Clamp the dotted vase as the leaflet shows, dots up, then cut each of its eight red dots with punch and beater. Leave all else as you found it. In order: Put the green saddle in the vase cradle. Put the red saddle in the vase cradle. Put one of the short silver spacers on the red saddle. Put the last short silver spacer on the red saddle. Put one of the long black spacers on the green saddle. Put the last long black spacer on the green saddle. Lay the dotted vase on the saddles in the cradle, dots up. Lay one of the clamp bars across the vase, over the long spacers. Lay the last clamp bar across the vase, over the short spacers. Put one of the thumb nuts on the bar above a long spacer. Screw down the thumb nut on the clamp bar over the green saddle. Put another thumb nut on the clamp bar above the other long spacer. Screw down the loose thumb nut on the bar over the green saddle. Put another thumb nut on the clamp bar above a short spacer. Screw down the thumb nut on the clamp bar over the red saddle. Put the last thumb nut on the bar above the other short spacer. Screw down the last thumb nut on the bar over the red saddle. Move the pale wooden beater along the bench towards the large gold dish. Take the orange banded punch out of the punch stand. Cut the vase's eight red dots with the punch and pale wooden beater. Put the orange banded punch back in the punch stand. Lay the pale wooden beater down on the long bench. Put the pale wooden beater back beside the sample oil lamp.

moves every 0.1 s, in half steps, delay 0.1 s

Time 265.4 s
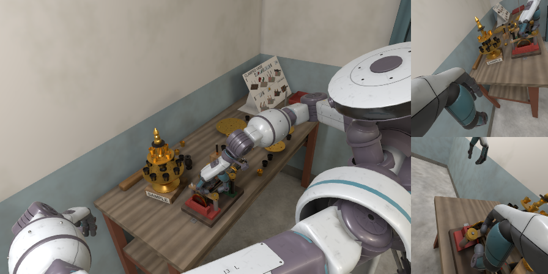C534 R493721468500600500401500490018t524531633i525585635m509554593e612667542 L390697401500600500501500400043t521474653i530411655m505410655e460619293

R512500420
R535500437
R540500481t506503499
R533500537t501501500e552482517
R516500574e558472521
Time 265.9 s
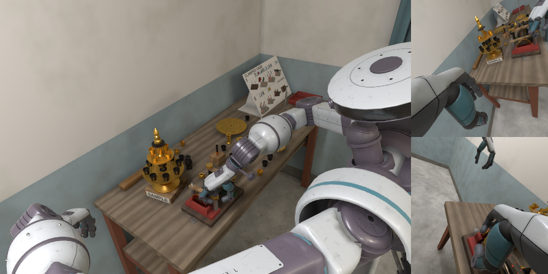C534 R498721456499600500401499490018t525531633i525585635m509554593e607670540 L389698400500600500501500400043t521474653i530411655m505410655e460619293

R488500578t499500500e534476513
R467504565e506486506
R458500511i500494498
R463500461i500499499
R486500426
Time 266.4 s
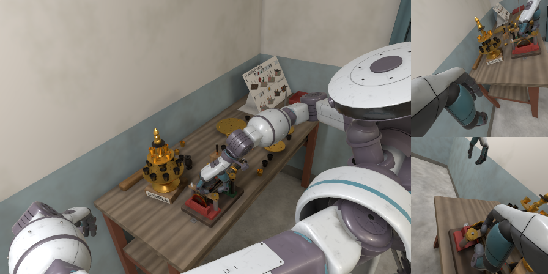C534 R492721468500600500401500490018t524531633i525585635m509554593e612666542 L390697401500600500501500400043t521474653i530411655m505410655e460619293

R512500422
R533500439i500501501e490512494
R540500481t505503498
R533500537t501501499
R516500574
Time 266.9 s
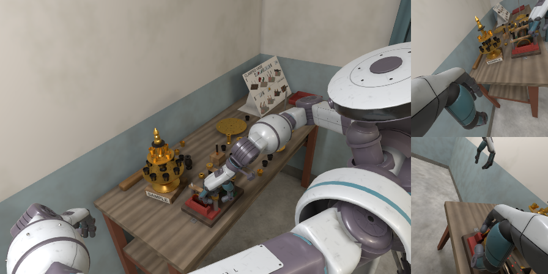C534 R498721456499600500401499490019t525531633i525586635m509554593e607670540 L389697400500600500501500400043t521474653i530411655m505410655e460619293

R488500578t499500500
R467502563i499492498e506482506
R458500509i500494498e470494497
R461500461i500499499e446508487
R486502426e448520483
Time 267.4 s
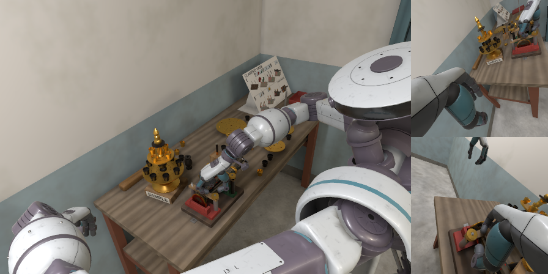C534 R492721467500600500401500490018t524531633i525585635m509554593e612666542 L390697401500600500501500400043t521474653i530411655m505410655e460618293

R514500422e464520485
R535500437
R540500477t508504498
R531498535t502501500
R514500574
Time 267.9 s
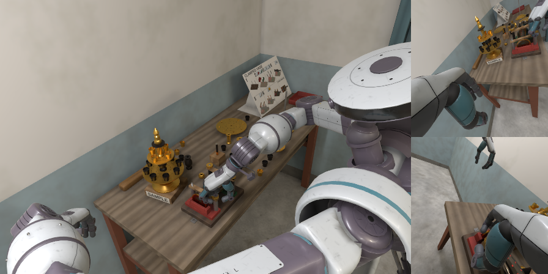C534 R498721456499600500401499490018t525531633i525586635m509554593e607670540 L389697400500600500501500400043t521474653i530411655m505410655e460619293

R488500578t499499500
R466502571i499495499e508478508
R460502515i500494499
R463500461i500499500
R486500424
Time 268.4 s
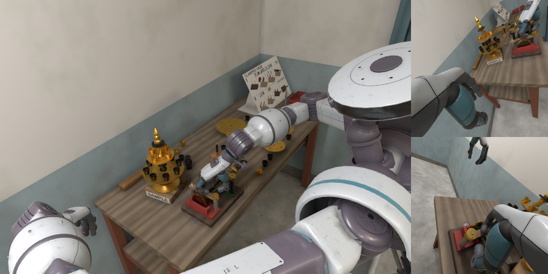C534 R493721468500600500401500490019t524530633i525585635m509554593e612666542 L390697401500600500501500400043t521474653i530411655m505410655e460618293

R512498420
R533498439t507503499e490512494
R540500479t507504498
R533500537t501501500
R516500574
